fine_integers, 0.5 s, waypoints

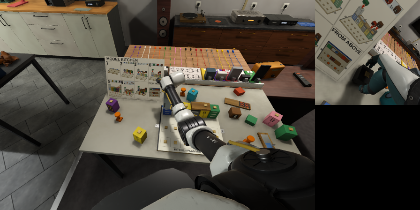R 624 -384 53, 0 0 -100, 92 -39 0, 65, tips 15 7 124, 23 86 125, 6 86 125, -10 40 66, -21 39 60. Base. Head -24 50. Camera 62 -34 695, 58 -26 -77, -41 -91 0
62390,-38388,5280,-26212,-17285,-8,6456,1486,670,12449,2342,8627,12550,605,8624,12523,-994,4018,6631,-2148,3912,5950,0,0,0,-4218,8781

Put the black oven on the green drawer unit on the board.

62337,-38395,3811,-26199,-17277,-3,5158,1497,1126,12453,2439,8267,12550,701,8267,12526,-1001,3990,6602,-2143,3911,6004,-4,-5,1,-4216,8780
